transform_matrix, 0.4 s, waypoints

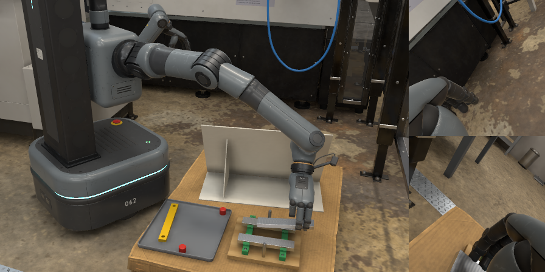R 214 -809 245, 0 -1 -100, -80 -60 1, 26, tips 16 24 123, 25 66 124, 6 67 125, -13 42 57. L 553 221 457, 0 0 -100, -100 0 0, 96, tips 17 13 122, 29 -106 123, 6 -107 125, -18 -107 121. Base. Camera -659 -1403 1000, 58 69 -43, 77 -64 1
right matrix: 0.599 -0.800 -0.005 0.214 -0.800 -0.599 -0.007 -0.809 0.003 0.008 -1.000 0.245; gripper: 0.026; thumb: 0.016 0.024 0.123; index: 0.025 0.066 0.124; middle: 0.006 0.067 0.125; ring: -0.013 0.042 0.057
left matrix: 0.000 -1.000 0.000 0.553 -1.000 0.000 0.000 0.221 0.000 0.000 -1.000 0.457; gripper: 0.096; thumb: 0.017 0.013 0.122; index: 0.029 -0.106 0.123; middle: 0.006 -0.107 0.125; ring: -0.018 -0.107 0.121
base: 0.000 0.000 0.000

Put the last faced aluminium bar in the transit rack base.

right matrix: 0.592 -0.805 -0.040 0.216 -0.804 -0.593 0.043 -0.812 -0.058 0.006 -0.998 0.232; gripper: 0.011; thumb: 0.020 0.057 0.111; index: 0.024 0.050 0.119; middle: 0.006 0.051 0.118
